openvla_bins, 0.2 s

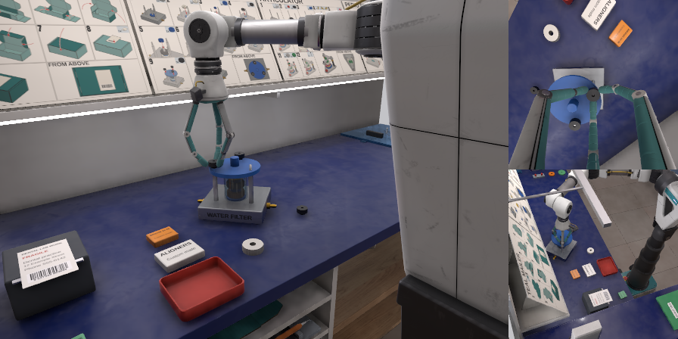R -98 -21 828, 2 94 34, -74 -22 63, 25, tips 0 -18 200, 16 10 199, -17 10 200. Base. Camera 408, -2 -94 -35

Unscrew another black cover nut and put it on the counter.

127 128 128 129 183 148 41 128 127 128 130 129 128 127 128 128 128 128 128
